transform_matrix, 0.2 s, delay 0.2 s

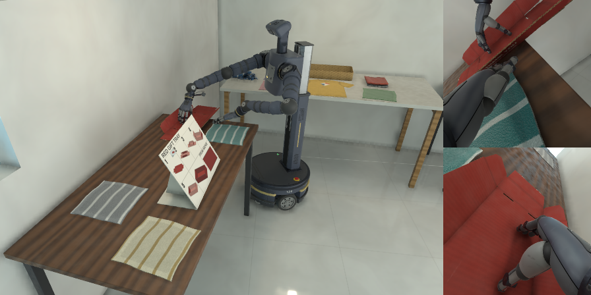R 718 28 795, 2 3 -100, 54 84 4, 96, tips 15 -13 123, 21 102 125, 4 105 126, -12 106 121, -28 104 102. L 467 178 778, 12 -8 -99, -83 54 -14, 28, tips 56 -104 74, 26 -140 101, 4 -154 102, -18 -144 97, -39 -120 89. Base. Camera 919 1998 1703, -19 -85 -50, -97 22 -1
right matrix: -0.838 0.544 0.022 0.718 0.545 0.838 0.028 0.028 -0.004 0.036 -0.999 0.795; gripper: 0.096; thumb: 0.015 -0.013 0.123; index: 0.021 0.102 0.125; middle: 0.004 0.105 0.126; ring: -0.012 0.106 0.121; little: -0.028 0.104 0.102
left matrix: -0.547 -0.829 0.117 0.467 -0.837 0.541 -0.080 0.178 0.003 -0.142 -0.990 0.778; gripper: 0.028; thumb: 0.056 -0.104 0.074; index: 0.026 -0.140 0.101; middle: 0.004 -0.154 0.102; ring: -0.018 -0.144 0.097; little: -0.039 -0.120 0.089
base: 0.000 0.000 0.000

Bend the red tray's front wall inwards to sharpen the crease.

right matrix: -0.838 0.545 0.008 0.717 0.545 0.838 0.016 0.027 0.002 0.018 -1.000 0.787; thumb: 0.015 -0.010 0.124; index: 0.021 0.106 0.124; middle: 0.002 0.111 0.126; ring: -0.012 0.107 0.121; little: -0.028 0.104 0.103
left matrix: -0.547 -0.829 0.115 0.484 -0.837 0.541 -0.081 0.168 0.005 -0.141 -0.990 0.777; index: 0.027 -0.143 0.097; middle: 0.004 -0.153 0.102; ring: -0.018 -0.144 0.098; little: -0.040 -0.123 0.085
